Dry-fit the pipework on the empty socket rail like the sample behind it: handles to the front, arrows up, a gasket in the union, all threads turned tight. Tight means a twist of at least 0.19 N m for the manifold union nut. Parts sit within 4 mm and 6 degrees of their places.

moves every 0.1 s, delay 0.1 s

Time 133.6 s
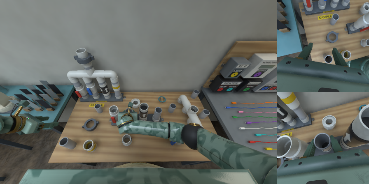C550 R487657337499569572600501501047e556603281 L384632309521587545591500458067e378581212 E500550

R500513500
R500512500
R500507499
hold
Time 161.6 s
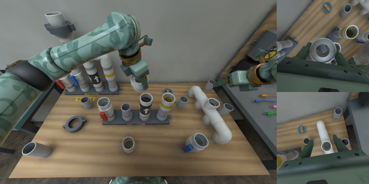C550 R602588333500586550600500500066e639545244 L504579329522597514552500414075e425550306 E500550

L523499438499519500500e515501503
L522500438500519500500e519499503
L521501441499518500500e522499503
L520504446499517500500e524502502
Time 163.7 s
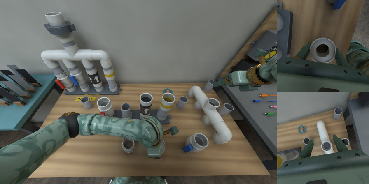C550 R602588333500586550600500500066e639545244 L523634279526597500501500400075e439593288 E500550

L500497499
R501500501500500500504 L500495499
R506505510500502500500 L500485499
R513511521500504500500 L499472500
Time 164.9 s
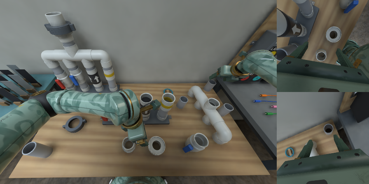C550 R623607365508587549598501482070e628561267 L503606290526596506523499403094e421572299 E500550

R518518525501505499500 L451474526500484501500
R510516514501503499500 L452478525500484500500
R505510506 L451487525500484500500
L447496527500483501500e457493469
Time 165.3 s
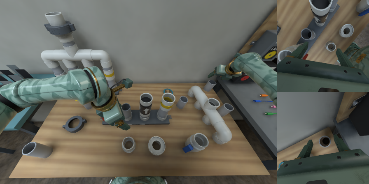C550 R631615376512587548597501476070e619565278 L483595300524596512545500411094e400561294 E500550

L445500529499482501500e460496466
L444500530500481500500e465494465
L444500529500482500500e470493466
L444500528500482501500
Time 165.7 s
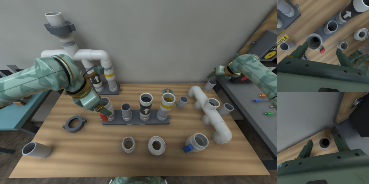C550 R632616377512587548597500475070e618565279 L460594312520597517566499425094e383558280 E500550

L447502527500483501500
L451504526501484501500
L454511523501485500500
L459516520500486500500
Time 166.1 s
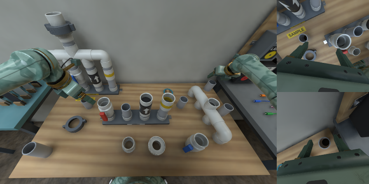C550 R632616377512587548597500475070e618565279 L438595323515597521582499443094e374555268 E500550

L469516515500490501500
L478512511500493501500
L489506506501496500500
hold
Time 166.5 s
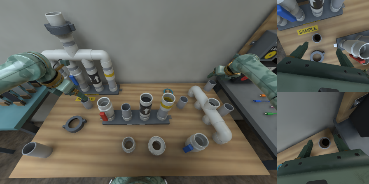C550 R632616377512587548597500475070e618565279 L424601330512597523590499457094e372556263 E500550

hold
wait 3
L500499499
R500498499
hold
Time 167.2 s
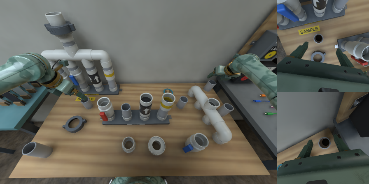C550 R632616377512587548597500475070e618565279 L423602331511597524591499458094e371556262 E500550

hold
hold
R500510499
R500520499
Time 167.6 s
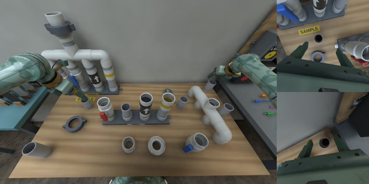C550 R632616377512587548597500475070e618565279 L423602331511596524591499458094e371556262 E500550

R500526499
R500526499 L500499500
R500524499
R500520499
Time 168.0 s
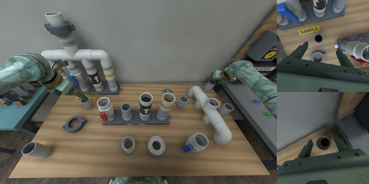C550 R632625377512587548597500475070e616569279 L423602331511597524591499458094e371556262 E500550

R500511499
R500504500500500500463
hold
hold
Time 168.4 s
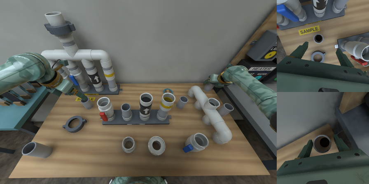C550 R632631377512587548597500475070e614571280 L423602331511596524591499458094e371556262 E500550

R500499499
hold
hold
R500496499
R499484499
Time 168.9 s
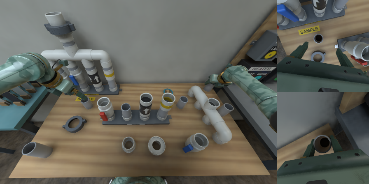C550 R632631377512587548597500475047e614571280 L423602331511597524591499458094e371556262 E500550

R497470498
R487457494500496500500
R477450489500493500500
R470452486500491500500e519482485
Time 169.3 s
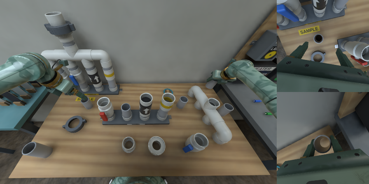C550 R629620376512587549597500477047e618568277 L423602331511597524591499458094e371556262 E500550

R465459484500489501500
R456469480499486501500
R447474476499483501500
R442477473500482500500
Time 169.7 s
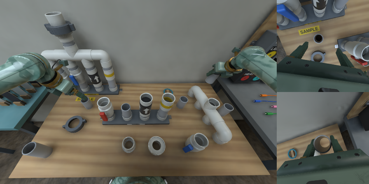C550 R615603369504586550600500492047e625561271 L423602331512597524591499458094e371556262 E500550

R441478472500482500500
R441479472499481500500
R441478472499481501500
R441478472499481501500
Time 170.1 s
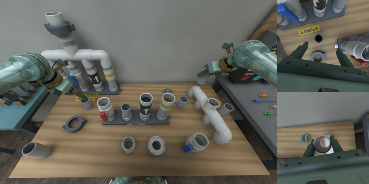C550 R591594358492586550598499518047e628559268 L423602331511597524591499458094e371556262 E500550

R441478472499482501500
R440478471499482500500
R440477471500481500500
R441477471500481501500
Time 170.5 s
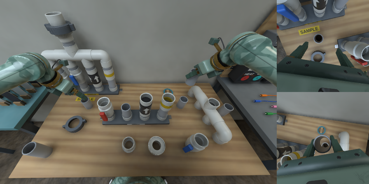C550 R567584347479587545591500542047e626557272 L423602331511597524591499458094e371556262 E500550

R442479471499482501500
R442483471499482500500
R441487471500482500500
R441489470500481500500
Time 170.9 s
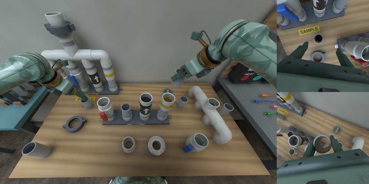C550 R543576335468587538577500564047e619555282 L423602331511597524591500458094e371556262 E500550

R441490470500481500500
R447493473500483500500
R456497477500486501500
R469505484499490501500
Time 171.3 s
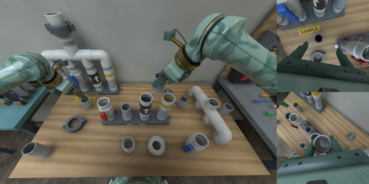C550 R519572324460587529558499582047e606552294 L423602331511597524591499458094e372556262 E500550

R482512490499494501500e486514505
R493511496
R498504498
hold
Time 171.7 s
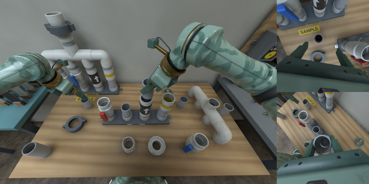C550 R510576319456587524549501587047e599556297 L423602331511597524591499458094e372556262 E500550

hold
R500506501
R499514502501500501500
R499517501
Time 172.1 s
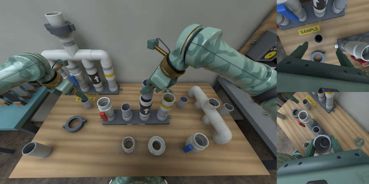C550 R509577319456587524549501587047e599557297 L423602331512596524591499458094e372556262 E500550

R499515500500500501500
R500514499
R500514499
R500514499
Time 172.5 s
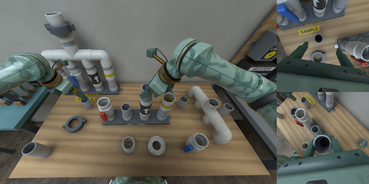C550 R509584320455586524549501587047e600563295 L423602331512596524591499458094e372556262 E500550

R500512500
R500507500
hold
hold
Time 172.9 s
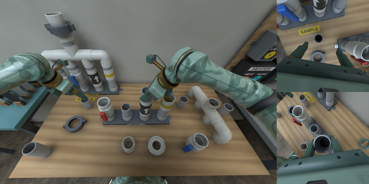C550 R509588320455586524549501587047e600566294 L423602331511596524591499458094e371556263 E500550

R500503500500500500518
R500502499
R500499499
R500494499
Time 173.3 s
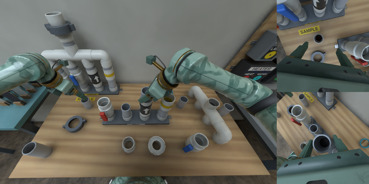C550 R509589319455586524549501587065e600566294 L423602331512597524591499458094e371556262 E500550

R500483500
R501471500
R505461504499502499500e498471510
R510459510498505497525
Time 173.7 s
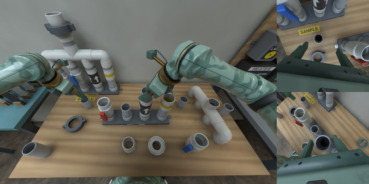C550 R509582320455586525549501587065e600561296 L423602331511596524591499458094e371556262 E500550

R520472520496510495500
R529488530495514492500
R537506537493517491500
R539517539492519490500
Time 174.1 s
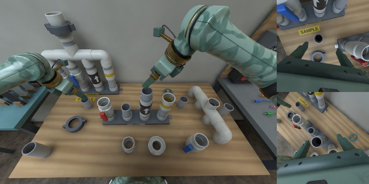C550 R517571328465590525561501580090e601548298 L423601331511596524591499458094e372556262 E500550

R536527536492518491500
R531534531493515493500
R528543528493514494500e497520499
R527549526493513495500
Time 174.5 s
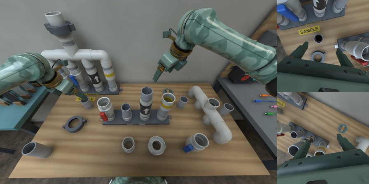C550 R532581343482596521578501562090e602548297 L423601331511596524591499458094e372556262 E500550

R526552526493513495500
R526552526494513495500
R525553525493513496500
R526553525493513496500
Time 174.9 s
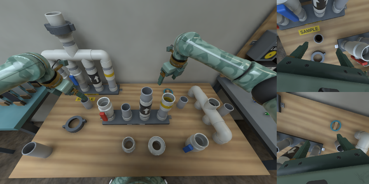C550 R543602354492599512589501546090e599557297 L423602331511597524591499458094e371556262 E500550

R524550524493512496500
R521545522494511497500
R515536515496508498500
R509526509498505499500
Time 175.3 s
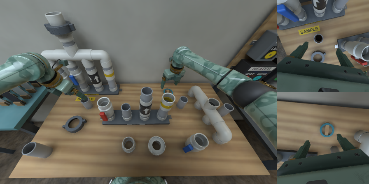C550 R553622363499600501596501529090e589564300 L423602331511597524591500458094e371556262 E500550

R504514504
hold
R500500500
hold
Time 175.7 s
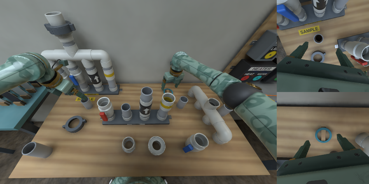C550 R556629366499600499597501525090e585566301 L423602331511596524591499458094e371556262 E500550

R500501499
R500507499
R501514498
R501518498
